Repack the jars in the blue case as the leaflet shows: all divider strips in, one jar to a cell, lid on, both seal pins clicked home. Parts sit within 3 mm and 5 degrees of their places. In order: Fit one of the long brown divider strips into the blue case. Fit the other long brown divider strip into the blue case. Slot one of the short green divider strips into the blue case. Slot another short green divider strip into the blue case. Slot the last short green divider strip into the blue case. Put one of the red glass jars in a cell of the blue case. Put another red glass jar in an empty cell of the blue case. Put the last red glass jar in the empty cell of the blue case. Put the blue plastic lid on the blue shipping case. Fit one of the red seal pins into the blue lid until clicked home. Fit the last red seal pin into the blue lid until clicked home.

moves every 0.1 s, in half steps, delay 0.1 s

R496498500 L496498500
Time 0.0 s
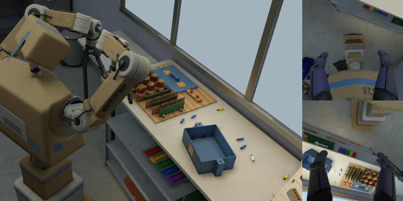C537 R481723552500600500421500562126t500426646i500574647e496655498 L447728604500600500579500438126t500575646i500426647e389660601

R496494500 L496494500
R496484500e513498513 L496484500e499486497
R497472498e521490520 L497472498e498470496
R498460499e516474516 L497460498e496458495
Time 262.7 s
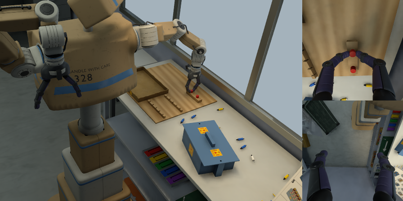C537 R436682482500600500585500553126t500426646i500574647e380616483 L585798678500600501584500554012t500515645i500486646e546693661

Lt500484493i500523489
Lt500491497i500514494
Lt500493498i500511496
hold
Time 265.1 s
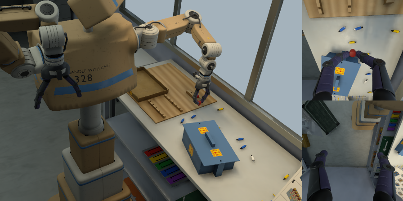C537 R436682482500600500585500553126t500426646i500574647e380616483 L585768603500600501584500554013t500515645i500486646e566676646

L496510397
L497524421
L496534446
L496524474t500491497i500513495
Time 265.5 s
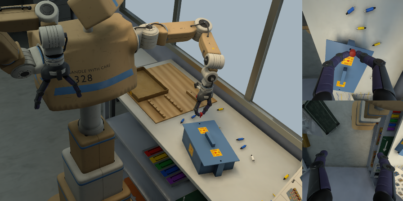C537 R436682482500600500585500553126t500426646i500574647e380616483 L585774586499600501584500554013t500515645i500486646e575678631

L496506493t500489496i500516493
Lt500491496i500514494
Lt500492497i500512495
hold
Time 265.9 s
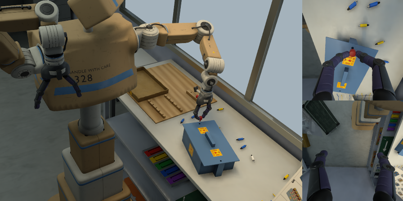C537 R436682482500600500585500553126t500426646i500574647e380616484 L585775585500600501584500554013t500515645i500486646e576679630

hold
Re502492491 L500510498e504494489
L499522496
L498524498t500491497i500513495
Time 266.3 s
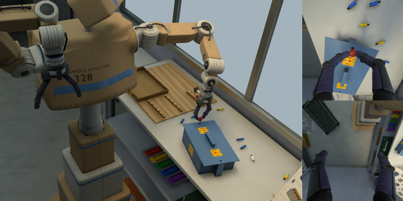C537 R436682482500600500585500553126t500426646i500574647e380615482 L585777584500600501584500554013t500515646i500486646e576678628

L498518500t500489495i500516493
L498508502t500492497i500512496
hold
Lt500491496i500514494
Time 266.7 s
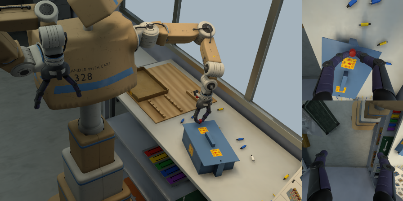C537 R435682482500600500585500553126t500426646i500574647e380615482 L585780584500600501584500554012t500515645i500486646e577679627

Lt500489495i500517492
L498500502t500485493i500523489
L496508501t500478489i500532482
L496516501t500475487i500536479
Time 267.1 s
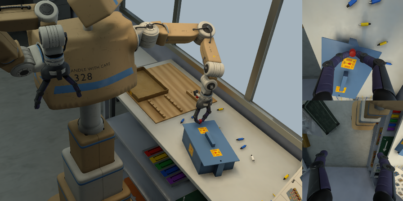C537 R436682482500600500585500553126t500426646i500574647e380615482 L585781584500600500584500554011t500514645i500486645e577679627

L497522503
L497522503
L497520505i500536479
hold
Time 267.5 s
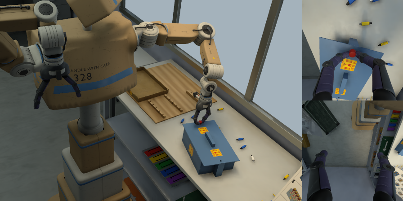C537 R435682482500600500585500553126t500426646i500574647e380615482 L585783583500600500584500554010t500513644i500487645e577680626

hold
hold
L497504505
L495494505
L497492505
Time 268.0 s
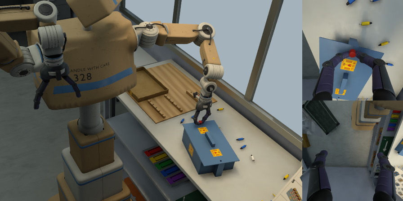C537 R435682482500600500585500553126t500426646i500574647e380615482 L585782584500600501584500554010t500514644i500487645e577680626

hold
hold
hold
L498500500
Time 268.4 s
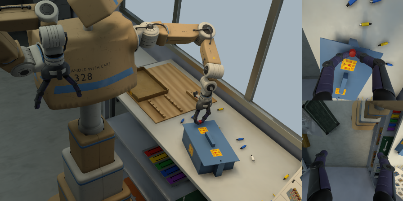C537 R436682482500600500585500553126t500426646i500574647e380615482 L585782584500600500584500554011t500514645i500487645e577680626

L498504500t500483492i500526487
L498504500t500494498i500509497
Lt500501500i500499500
Lt500503500i500497500
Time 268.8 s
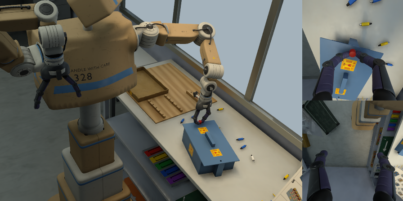C537 R435682482500600500585500553126t500426646i500574647e380615482 L585782584500600500584500554012t500514645i500486645e577680626

Lt500505500i500496500
Lt500507501i500493501
Lt500509501i500492501
Lt500509502i500491502
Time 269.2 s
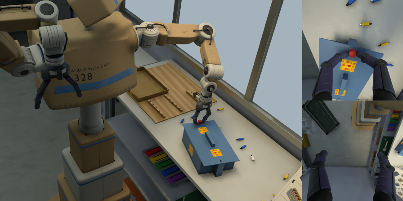C537 R436682482500600500585500553126t500426646i500574647e380615482 L585783584500600501584500554019t500518644i500483645e577680626

L498494500t500508502i500492502
L498480500t500506501
L498464500t500499500i500502500
L496458501t500490497i500514496
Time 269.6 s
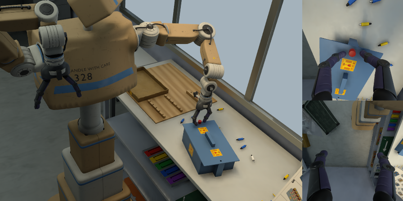C537 R436682482500600500585500553126t500426646i500574647e380615482 L585781584500600501584500554037t500527647i500474647e577680626

L496464501t500496500i500503500
L496480501t500492498i500512497
L498492500t500503501i500495501
hold
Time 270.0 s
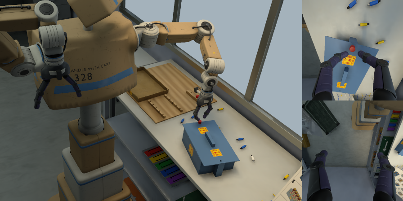C537 R435682482500600500585500553126t500426646i500574647e380615482 L585775584500600501584500554020t500520645i500483645e576678629

Lt500504501
L496498501i500496501
L495508503
L493520506498500500500
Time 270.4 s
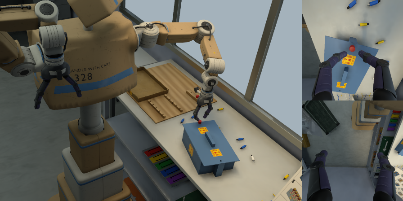C537 R436682482500600500585500553126t500426646i500574647e380615482 L585775584500600501584500554029t500523646i500478646e576678628

L493524506
L495522505
hold
L498502500
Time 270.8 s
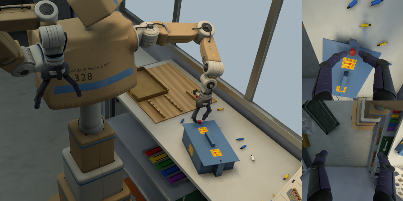C537 R436682482500600500585500553126t500426646i500574647e380615482 L585781585499600500584501554030t500523646i500477647e576679628

hold
Lt500496500i500505500
hold
Lt500496500i500505500
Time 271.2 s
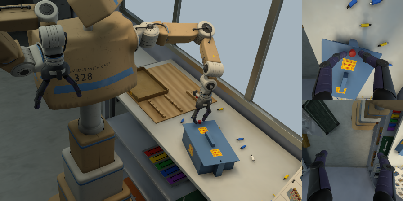C537 R436682482500600500585500553126t500426646i500574647e380615482 L585781585499600500584501554026t500522646i500479647e576679628

Lt500496500i500505500
Lt500496500i500505500
Lt500496500i500505500
Lt500496500i500502500
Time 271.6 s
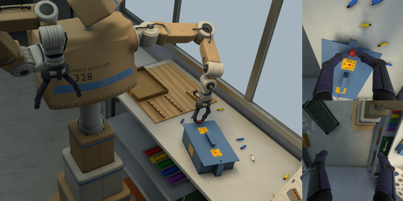C537 R436682482500600500585500553126t500426646i500574647e380615482 L585781585499600500584501554016t500517646i500484647e576679628

Lt500497499i500505498
Lt500490496i500516493
Lt500484492i500526487
Lt500482491i500528485
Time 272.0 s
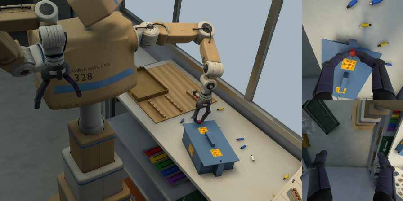C537 R436682482500600500585500553126t500426646i500574647e380615482 L585781585499600500584501554013t500515646i500485646e576679628

Li500528486
hold
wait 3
L496494501
hold
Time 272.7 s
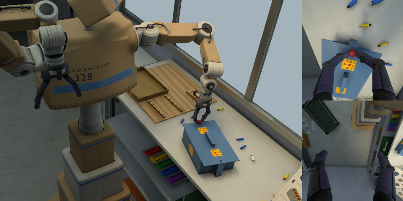C537 R436682482500600500585500553126t500426646i500574647e380615482 L585781585499600500584501554012t500514645i500486646e576679628

hold
hold
L498496500502500502500
L498496498504500501500
L498496498504500501500
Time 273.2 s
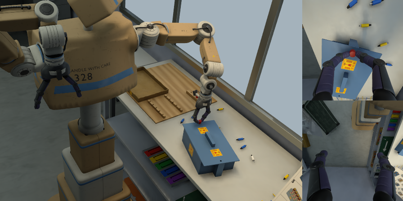C537 R436682482500600500585500553126t500426646i500574647e380615482 L585781585499600501584501554012t500514645i500486646e577680627

L498496498505500503500
L500496498505500503500
L500496498507500503500
L498496498506500501500
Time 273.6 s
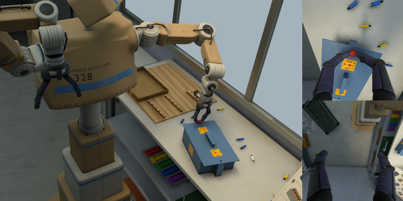C537 R436682482500600500585500553126t500426646i500574647e380615482 L585781584497600504584500554012t500514645i500486646e578680624

L498496500504500501500
L498496500502500502500
hold
hold
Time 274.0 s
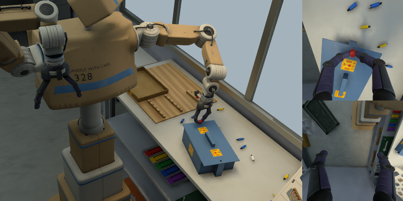C537 R436682482500600500585500553126t500426646i500574647e380615482 L585781584496600507584500554012t500514645i500486646e578681622

L498506500t500479490i500532483
L498514502t500476487i500536478
L497522503t500476487i500537477
L497528505t500476487
